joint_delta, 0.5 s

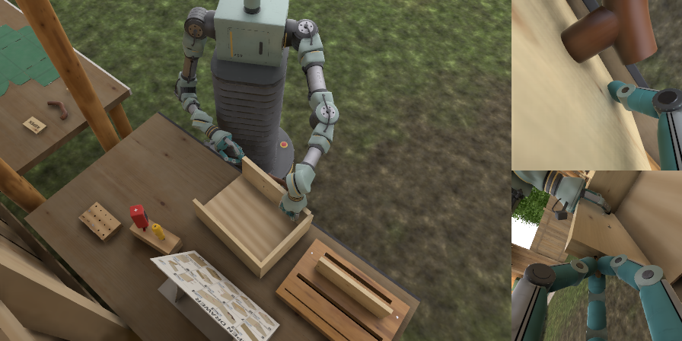R joints 5 17 -28 115 66 -37 154, 464 23 878, 60 80 -9, -5 -7 -100, 1, tips 0 -8 145, 7 5 146, -8 5 146. L joints 76 22 -81 42 -133 100 133, 649 264 821, 0 0 -100, -81 59 0, 10, tips 0 20 145, 4 -9 141, -5 -9 140. Torso joints 354. Base. Camera 1275 190 2141, -51 -6 -86, -15 99 2

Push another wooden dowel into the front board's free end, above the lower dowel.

R510488496488494497502499t500506497i491493494m509494495 L486494502490500484501533t500457465i466526457m533525459 B500500500
